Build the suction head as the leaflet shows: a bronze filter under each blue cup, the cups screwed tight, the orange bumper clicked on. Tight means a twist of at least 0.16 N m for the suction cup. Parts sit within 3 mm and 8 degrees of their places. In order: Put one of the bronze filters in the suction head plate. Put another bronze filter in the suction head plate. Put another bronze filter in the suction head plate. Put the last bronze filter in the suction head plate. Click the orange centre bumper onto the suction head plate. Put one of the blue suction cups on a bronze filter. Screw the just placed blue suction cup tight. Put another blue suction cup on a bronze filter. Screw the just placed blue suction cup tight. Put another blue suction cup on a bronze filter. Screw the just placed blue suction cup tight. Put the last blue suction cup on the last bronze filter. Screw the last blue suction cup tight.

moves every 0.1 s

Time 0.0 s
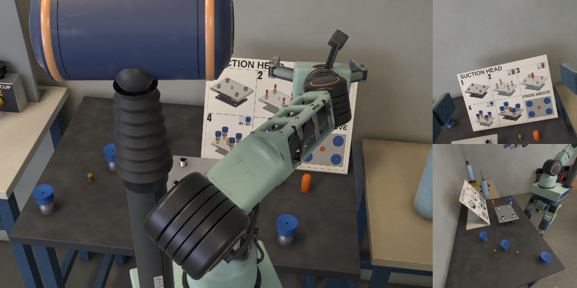C540 R551653494509533594600499490138e496620356

R500500500500500500494
R502505505499500500500
R506512512497500500485
R510521522494500501500
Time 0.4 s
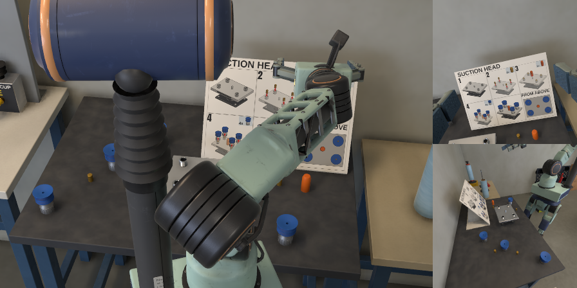C540 R553656498509536593600499490122e499618358

R510529531491500501483
R507533537490500501500
R502535538490500501481
R496536536489501500500
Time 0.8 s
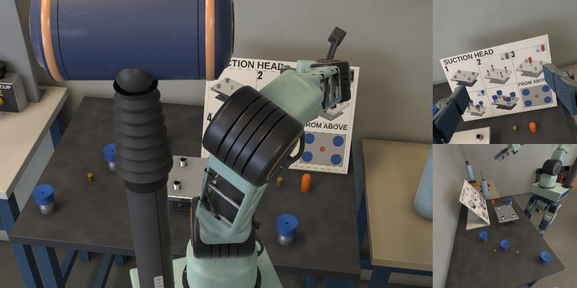C540 R555671514508550586600500491099e512606378

R489537533489501500482e513482551
R486536533490500501500
R488534535490500501484
R489533538490500501500
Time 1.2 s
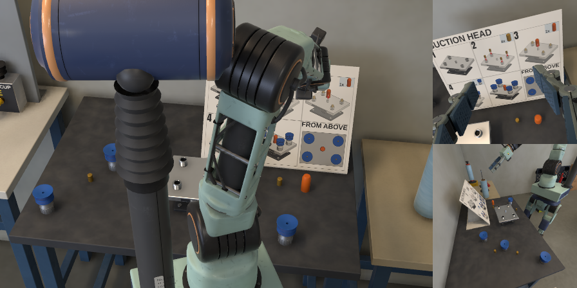C540 R550687530507564577600500491076e515598403

R486532538490500501491
R484531537490501501500
R482531536491501501500
R478530536491500500500
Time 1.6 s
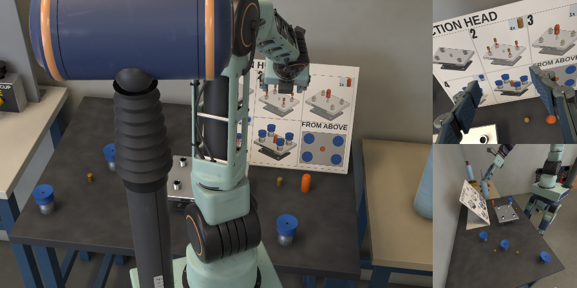C540 R542701546506575566600500491072e504598434

R476529535491500501500
R474528533491500501500
R473528532491500501500
R475524527493500500500
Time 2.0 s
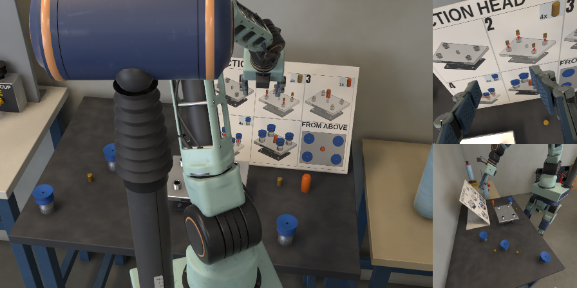C540 R532713559505583555600500491072e490607457

R482516518495500500500
R489508509
hold
R500500500500500500500
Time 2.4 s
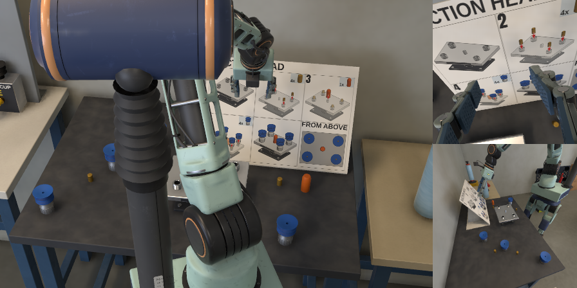C540 R526717564505586551600500491072e485612463

hold
hold
hold
R500500500 B500501500
B501504500
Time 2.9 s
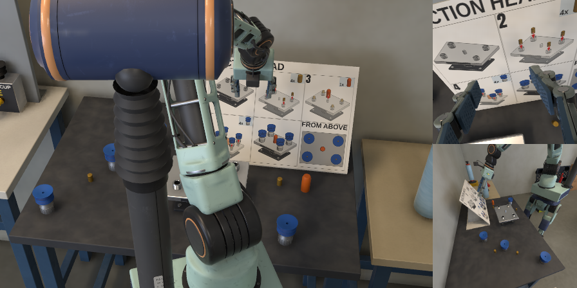C540 R526717564505586551600500491072e485612463

B502507500
B503511500
B504515499
B505519499
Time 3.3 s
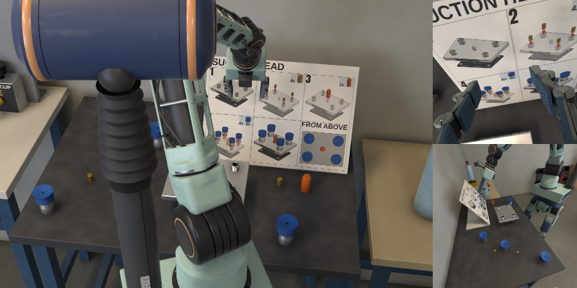C540 R521717564505586551600500491072e480612463

B506522500
B507524500
B508527499
B508529499
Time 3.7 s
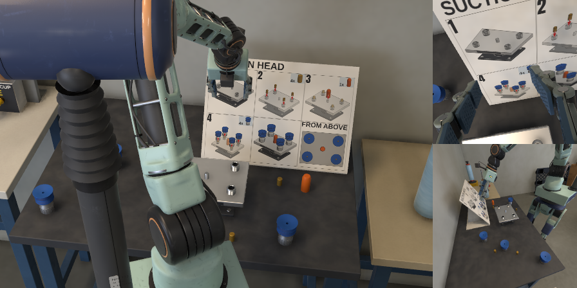C540 R509717564505586551600500491072e469612463

B509532499
B509533499
B510535499
B510537499
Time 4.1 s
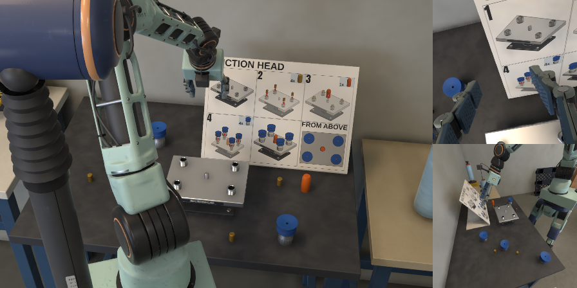C540 R494717564505586551600500490072e454612463

B511538499
B511537499
B511538499
B510538499
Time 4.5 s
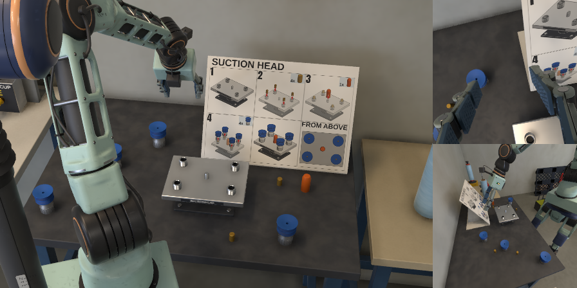C540 R477717565505586551600500490072e437612464

B510537499
B510536499
B510535499
B509533500
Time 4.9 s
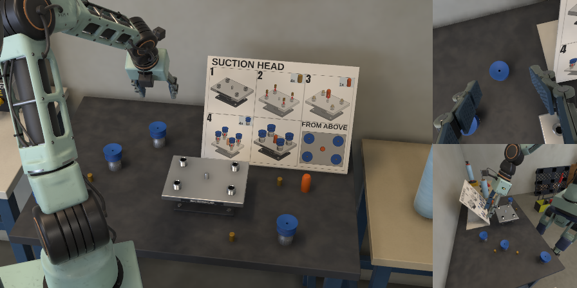C540 R461717565506586551599500490072e420612464

B509532500
B508529499
B507526499
B506523499
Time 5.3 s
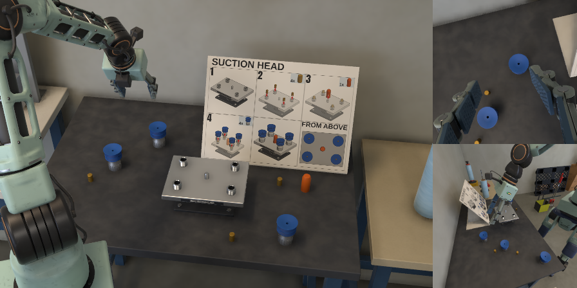C540 R448717565506586551599499490072e407612464

B506521500
B505518500
B504514500
B503510499
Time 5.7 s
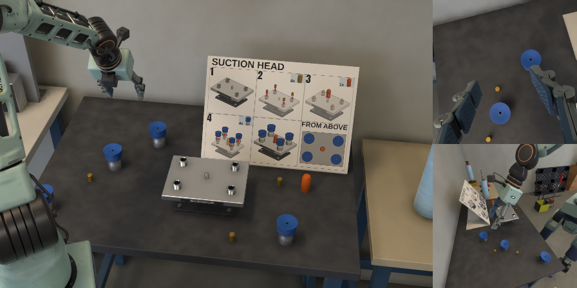C540 R441717565506586551599499490072e398612464

B502507499
hold
hold
hold
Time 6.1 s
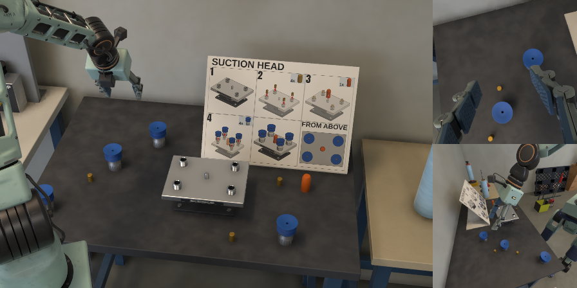C540 R440717565506586551599500489072e397612464

hold
hold
R498511501500500500495
R495525502500500500484
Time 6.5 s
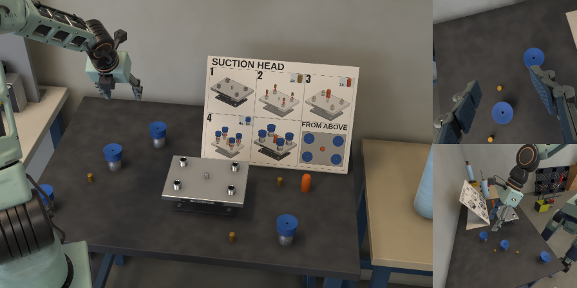C540 R439721565506586551599500489069e397613465

R492538504
R490546505500500500480
R489550505
R489551505500499500492
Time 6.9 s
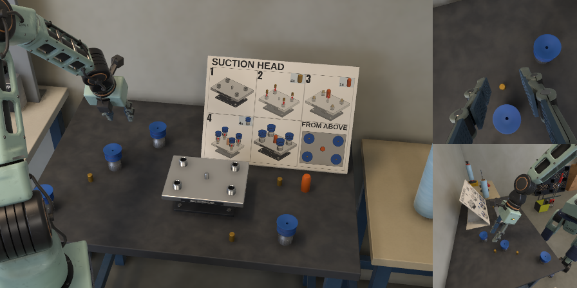C540 R434741567506586551599500490043e399619475

R489550504e515520525
R489547504e509523525
R491538504e499523521
R494526503e492519514
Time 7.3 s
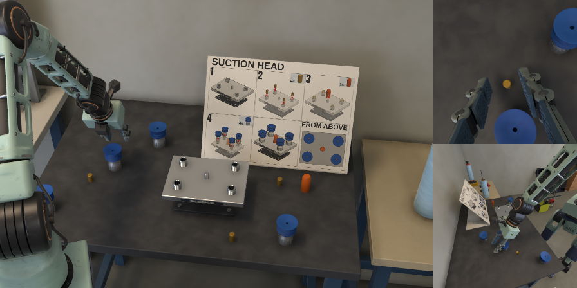C540 R430760569505586551599500490042e403629485

R497513501e493511507
Re498503502
hold
hold
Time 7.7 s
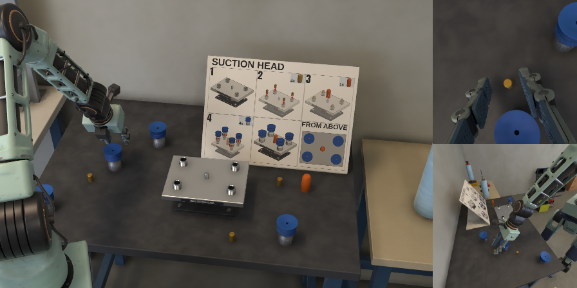C540 R430762569505586551600500490042e401632487

R500510503501500501495
R501518506501500501488
R501517506
R501509503
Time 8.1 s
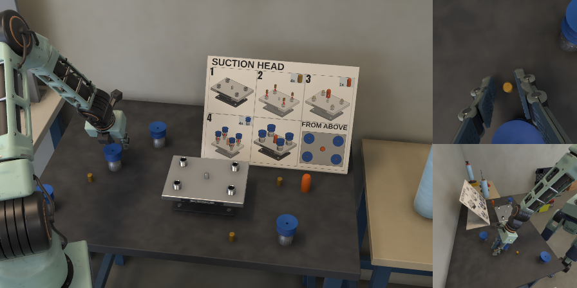C540 R430768571505586552600501490030e399637491

R501504500
R500501501
hold
R500500500500500500470
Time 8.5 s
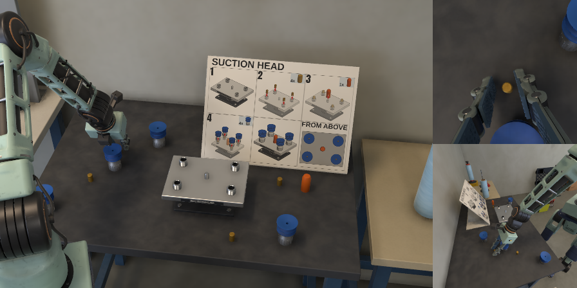C540 R430769572505585552600501490030e399638491

hold
hold
hold
hold
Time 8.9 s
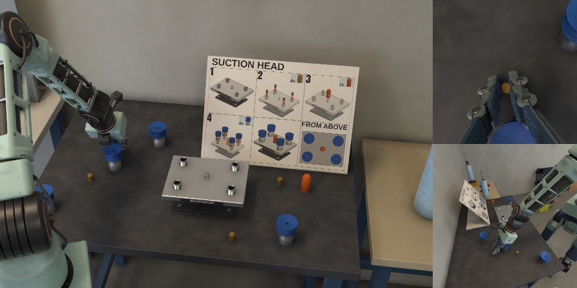C540 R430769572505585552600501490013e399638491

hold
hold
hold
R501487499
R503474496500501500500
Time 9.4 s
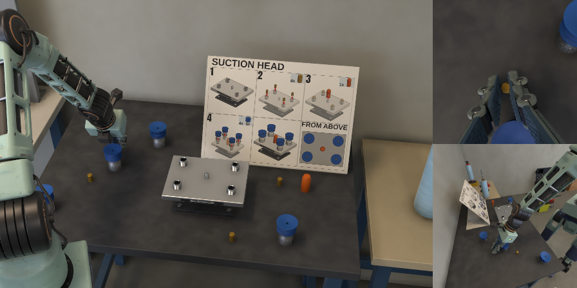C540 R431765571505585552599500490013e400637490

R510464487499503500500
R518461478499504500500
R525466470500505500500
R529476464500505500500
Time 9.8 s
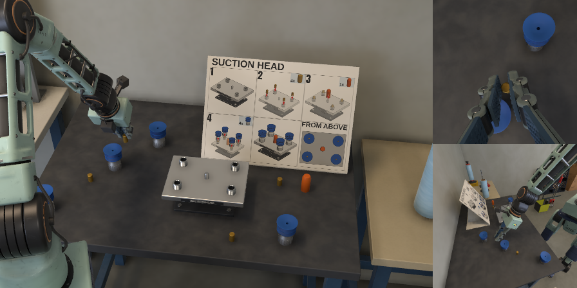C540 R439749561509585552599500483013e407622479

R531485461499505500500
R533491458499505500500
R535494457500505500500
R534495458500504500500
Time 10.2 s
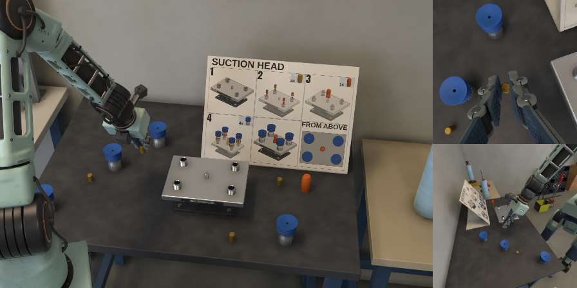C540 R454745542512585551597500476013e410614470

R534495459499504500500
R535496458499505500500
R534497458499505500500
R532498461499505500500
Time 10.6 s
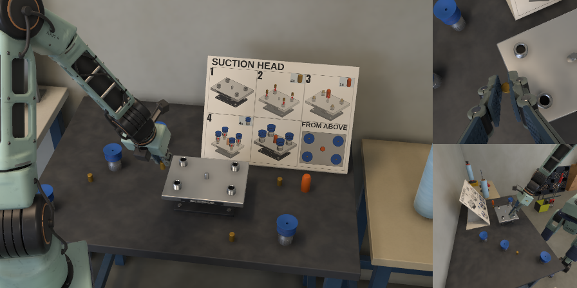C540 R467743526515585550596500471013e416610464

R527500467499504500500
R520502475500503500500
R511502487
hold
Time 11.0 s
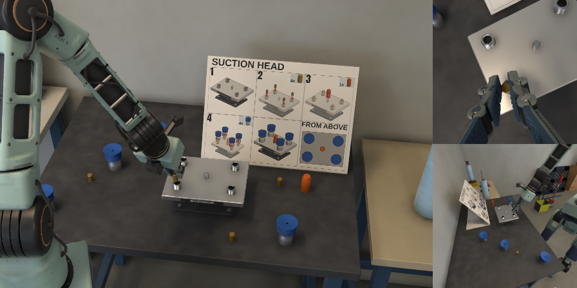C540 R477743515517585549594500466013e420610463

hold
hold
hold
R501502501
R502504502
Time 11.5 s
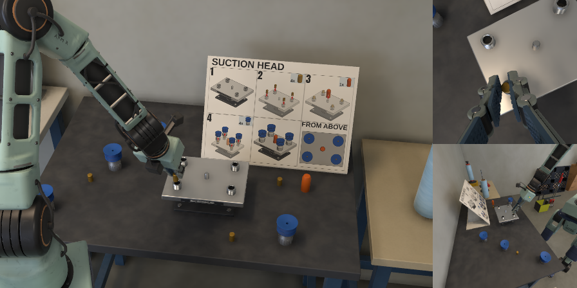C540 R477744515517585549594500466013e420610464

R501505502
R500505501
R500504500
R500504500
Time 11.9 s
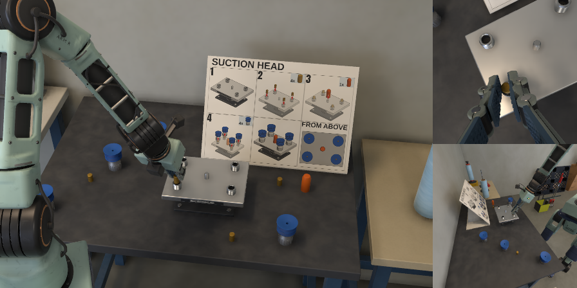C540 R477746516517586549594500466013e420612466

R500505500
R500505500
R500505500
R500505500
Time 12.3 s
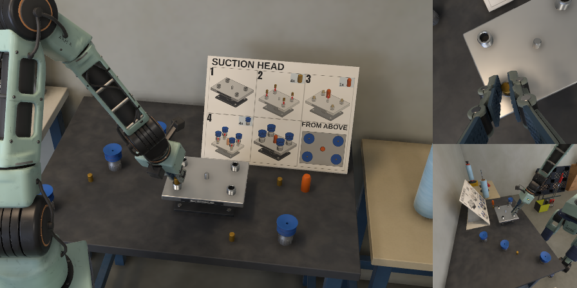C540 R477748516517585549594500466013e420613469

hold
hold
R500501500499500500514
hold
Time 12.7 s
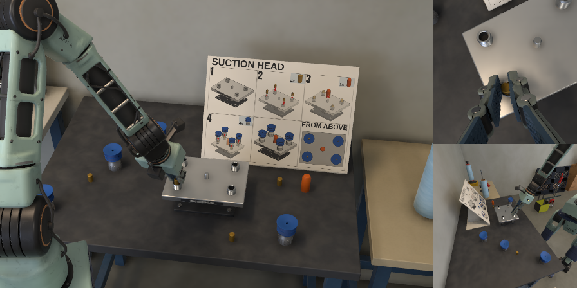C540 R477748516517586549594500466014e420614470

R500501500500500500500
hold
hold
hold
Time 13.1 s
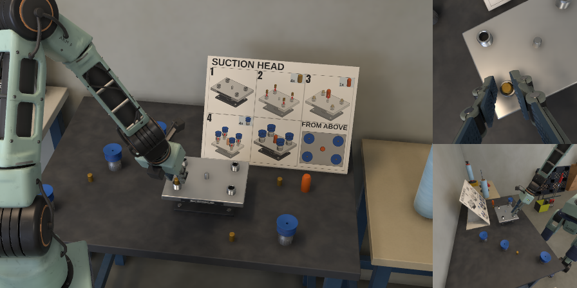C540 R477748516517586549594500466026e420614470

R493491502501498500500
R483482506502495500508
R468485511503492500500
R452494517505488500510
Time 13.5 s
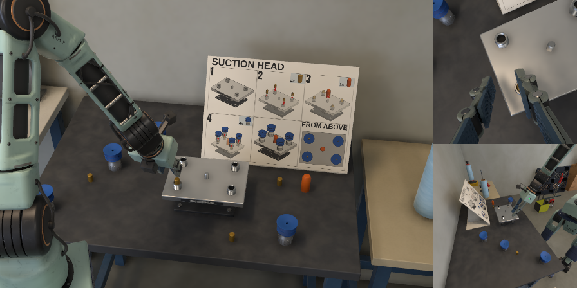C540 R472744517515584551596501471032e418610463

R449504519506488500500e476505507
R451509521506488500503
R451512522505487500500
R451512521505487500500
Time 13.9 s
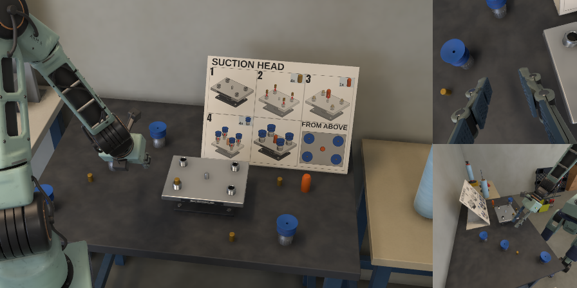C540 R447747528504580560600501492042e407613468

R451513519506488500500
R450515516506488500500
R450519513506488500500
R453521510505488500500
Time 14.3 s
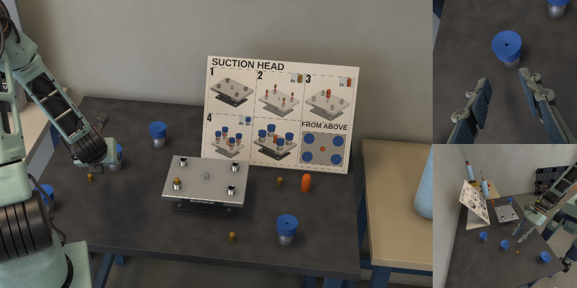C540 R428752534494575566600501508042e395622476

R466523508504489500500
R480522506504492500500
R491514503502496501500
hold
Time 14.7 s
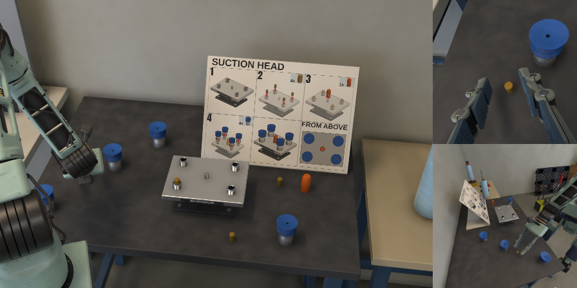C540 R414762538485571569598500522042e389632484

hold
hold
hold
hold
R500507503
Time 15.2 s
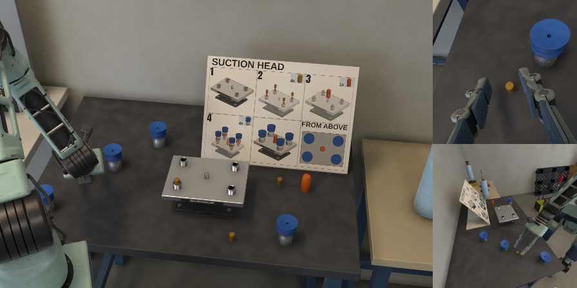C540 R414762538484571569598500522042e390632484

R500514507500500500490
R501515506
R500511503500500500488
R499507501
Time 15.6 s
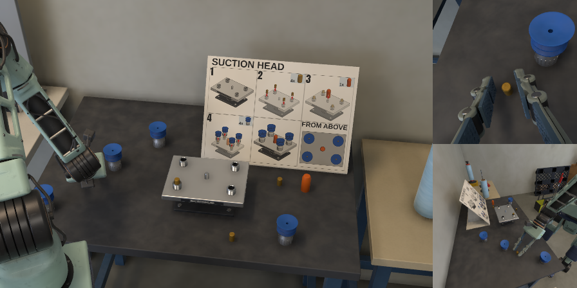C540 R415767540484571569598500522030e389638488

R500505502
R500503501
hold
hold
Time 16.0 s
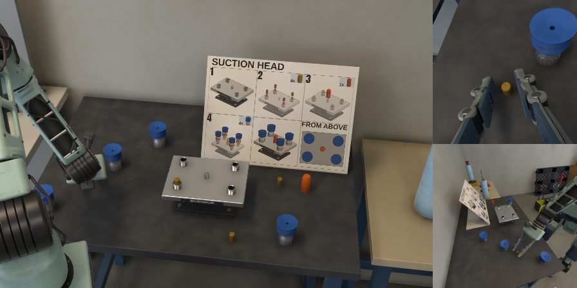C540 R414769541484571569598500522030e389640489

R500500500500500500470
hold
hold
hold
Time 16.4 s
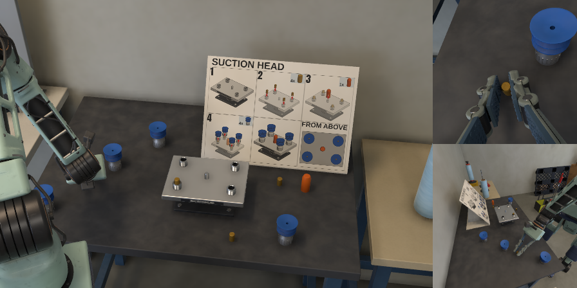C540 R414769540484571569598500522014e389640489

hold
hold
hold
hold
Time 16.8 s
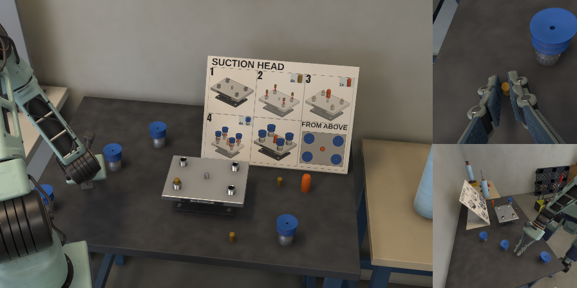C540 R414769540484571569598500522012e389640489

R509490500500502500500
R521480499500504500500
R533477498500507500500
R543478498500510500500e517482492
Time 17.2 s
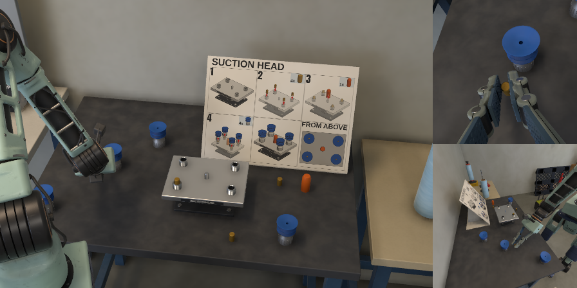C540 R425761540490571570599500514013e394633486

R547479498500511500500
R549480498500511499500
R550481498500511499500
R550481498500511500500
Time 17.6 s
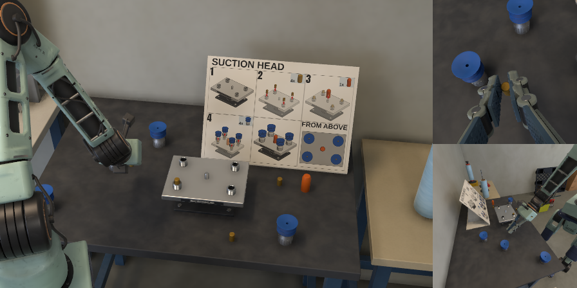C540 R447752539502571571600500497013e403626483

R549482498500511500500
R549483498500511500500
R550485498500512500500
R549487498500511499500
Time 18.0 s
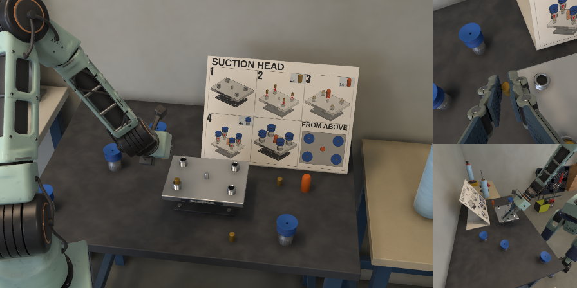C540 R470745537514571569598500480013e413622479

R540493498500509499500
R528499498500507500500
R515501499
hold
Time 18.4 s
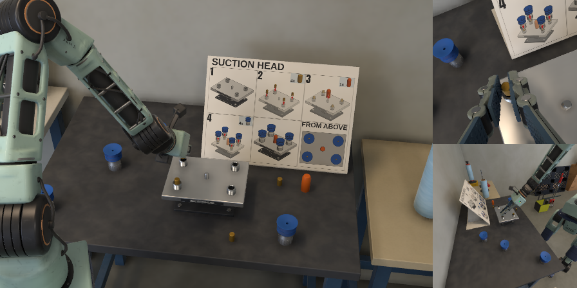C540 R480744537519571568596500473013e418622479

R500500500500501499500
hold
hold
hold
R500502500
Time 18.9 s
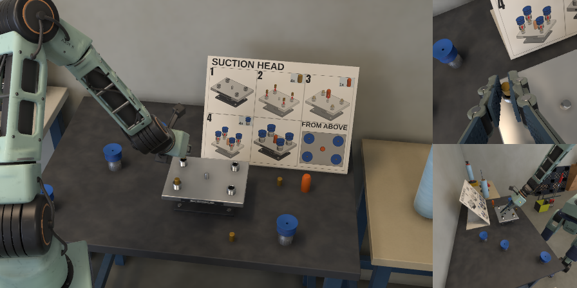C540 R480744537520571568596500472013e417622480

R499504501
R499505501
R500505500
R500504500
